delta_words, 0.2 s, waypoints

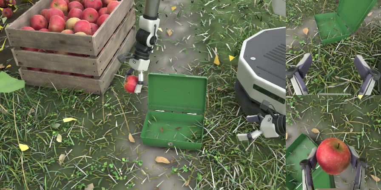R -90 855 1132, -32 91 -27, -58 3 81, 68. L 325 896 899, -74 50 45, 52 0 85, 96. Camera 1044, -3 62 78, 100 5 0

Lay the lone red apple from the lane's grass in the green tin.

R right 49 down 3 near 41 tipaway 1 ccw 5 tipright 3 close 5 L right 0
